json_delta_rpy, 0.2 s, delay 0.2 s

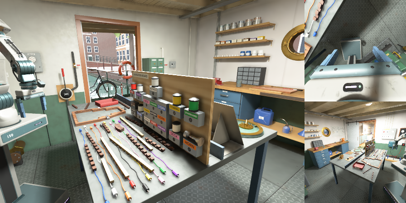R 463 -123 1103, 0 0 -100, 0 -100 0, 110. Base. Camera 1227 -765 1348, -19 95 -25, 98 20 -2

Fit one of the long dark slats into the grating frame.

{"arm": {"position": {"x": 13.3, "y": 9.9, "z": -2.1}, "rotation": {"roll": 0.0, "pitch": 0.0, "yaw": -2.0}, "grip": 0.62}}
